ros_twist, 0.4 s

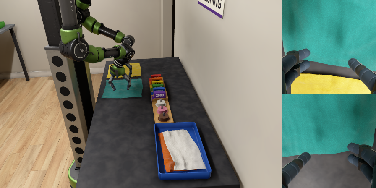R 170 30 64, 9 1 -100, 97 21 9, 67, tips 0 -43 145, 12 42 147, -12 41 146. L 133 214 60, 9 1 -100, -97 -21 -9, 68, tips 0 44 146, 12 -42 147, -12 -42 147. Base. Camera 578 -1150 737, -20 84 -50, 98 21 -5

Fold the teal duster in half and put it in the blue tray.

right_twist: {linear: {x: 0.001, y: -0.004, z: 0.000}, angular: {x: 0.00, y: 0.00, z: 0.00}}
right_gripper: {position: 0.067}
right_thumb: {thumb_x: 0.000, thumb_y: 0.000, thumb_z: 0.000}
right_index: {index_x: 0.000, index_y: 0.000, index_z: 0.000}
right_middle: {middle_x: 0.000, middle_y: 0.000, middle_z: 0.000}
left_twist: {linear: {x: 0.001, y: -0.003, z: 0.001}, angular: {x: 0.01, y: 0.00, z: 0.00}}
left_gripper: {position: 0.068}
left_thumb: {thumb_x: 0.000, thumb_y: 0.000, thumb_z: 0.000}
left_index: {index_x: 0.000, index_y: 0.000, index_z: 0.000}
left_middle: {middle_x: 0.000, middle_y: 0.000, middle_z: 0.000}
cmd_vel: {linear: {x: -0.008, y: 0.034}, angular: {z: 0.001}}
